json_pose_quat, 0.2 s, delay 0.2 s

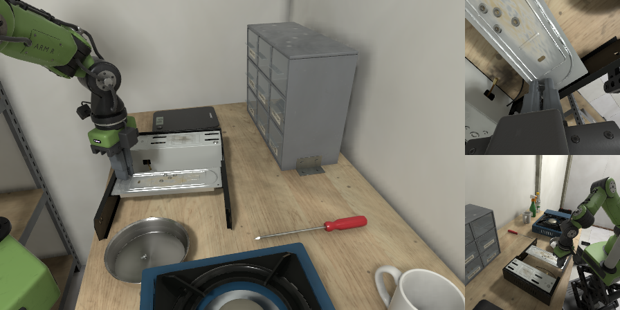R 31 415 932, 0 1 -100, 22 -98 -1, 8. Camera 563 84 1335, -48 69 -54, 83 56 -2
{"arm": {"position": [0.031, 0.415, 0.932], "rotation": [0.003, -0.994, -0.111, 0.000], "gripper": 0.008}}

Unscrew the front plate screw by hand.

{"arm": {"position": [0.030, 0.418, 0.932], "rotation": [0.001, -0.975, -0.223, 0.000], "gripper": 0.000}}
